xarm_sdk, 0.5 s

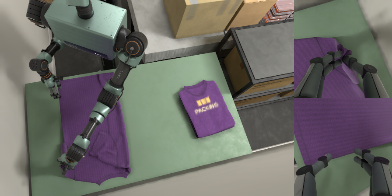R 296 -172 64, 21 29 -93, 87 38 31, 55, tips 0 -36 145, 12 35 146, -12 35 147. L 676 53 73, 32 -33 -89, -7 -94 33, 1, tips 0 9 144, 12 -10 146, -12 -9 146. Base. Camera 608 403 1364, -33 -3 -94, -32 94 8
right.set_servo_cartesian([296.3, -171.5, 64.0, 161.5, -10.3, 116.8])
right.set_gripper_position(367)
right.move_thumb(0.0, -36.4, 145.4)
right.move_index(11.5, 35.3, 146.5)
right.move_middle(-11.5, 35.0, 146.5)
left.set_servo_cartesian([675.8, 53.3, 73.3, 159.6, -19.1, 2.8])
left.set_gripper_position(8)
left.move_thumb(0.0, 8.8, 143.6)
left.move_index(11.5, -9.6, 145.7)
left.move_middle(-11.5, -9.2, 145.5)
base.move(0.0, 0.0, 0.0)

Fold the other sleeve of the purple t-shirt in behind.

right.set_servo_cartesian([296.5, -171.8, 63.9, 161.5, -10.3, 116.8])
right.set_gripper_position(372)
right.move_thumb(0.0, -36.7, 145.5)
right.move_index(11.5, 35.7, 146.5)
right.move_middle(-11.5, 35.6, 146.6)
left.set_servo_cartesian([681.1, 34.4, 73.7, 159.6, -19.2, 2.2])
left.set_gripper_position(1)
left.move_thumb(0.0, 7.2, 142.8)
left.move_index(11.5, -7.9, 145.1)
left.move_middle(-11.5, -6.8, 144.6)
base.move(-4.1, 9.7, 0.9)
